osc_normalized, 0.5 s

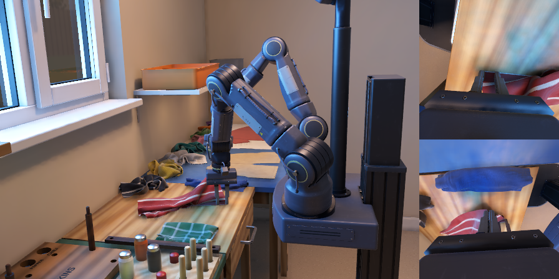R 426 -194 874, 4 21 -98, -100 -2 -5, 1. L 378 -62 773, 0 0 -100, 96 28 0, 24. Base. Camera 41 1355 1353, 25 -94 -23, -97 -25 -4

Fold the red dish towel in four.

[0.000, 0.000, 0.000, 0.000, 0.000, 0.000, 1.00, 0.005, 0.000, -0.001, -0.003, 0.002, 0.004, 0.80, 0.000, 0.000, 0.000]
